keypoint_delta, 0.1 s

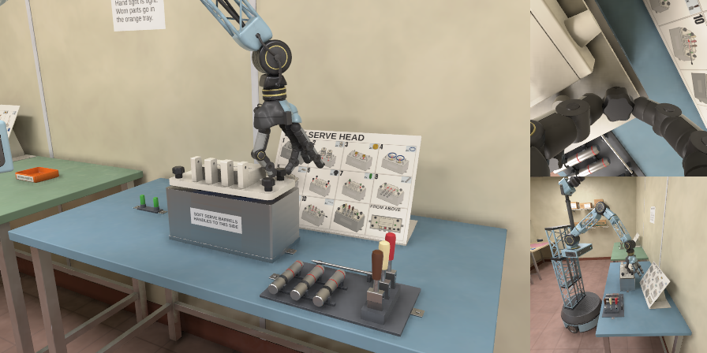R 33 279 1101, 6 100 3, 88 -7 46, 24, tips 0 -26 176, 30 102 173, 0 22 178, -30 102 174. Base. Camera 486, -1 26 96, 100 3 0

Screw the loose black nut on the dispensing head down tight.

R500500502495500498503500502t500500500i500501500m500501500r500501500 B500500500
